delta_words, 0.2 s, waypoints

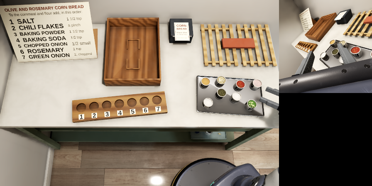R 523 990 389, -79 28 55, 61 28 74, 62. Base. Camera 1202, 0 93 37, 100 0 0

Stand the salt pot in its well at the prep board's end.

R right 14 down 15 away 6 tipnear 2 cw 8 tipright 4 B500500500
